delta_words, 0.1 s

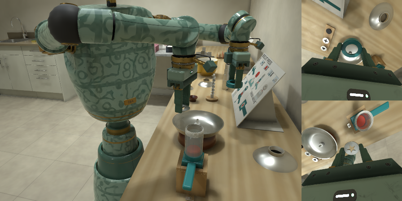R 86 275 602, -1 100 -1, -51 -2 -86, 44. L 311 272 794, 0 100 1, -1 1 -100, 58. Base. Camera 1318, -1 39 92, 100 4 0

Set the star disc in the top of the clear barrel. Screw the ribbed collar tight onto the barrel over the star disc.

R away 1 tipaway 0 close 10 L away 1 tipaway 0 close 10 B513482494
